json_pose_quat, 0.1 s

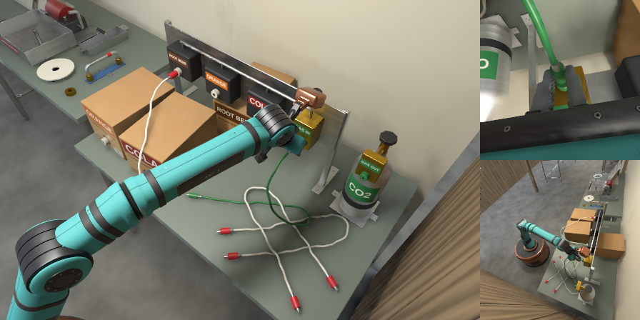R 1034 -142 1025, 56 5 -83, -10 100 0, 17. Base. Camera 434 -511 1800, 45 44 -78, 71 -70 1
{"arm": {"position": [1.034, -0.142, 1.025], "rotation": [0.295, -0.048, 0.954, 0.013], "gripper": 0.017}, "base": [0.000, 0.000, 0.000]}

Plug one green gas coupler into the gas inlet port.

{"arm": {"position": [1.044, -0.141, 1.025], "gripper": 0.000}}
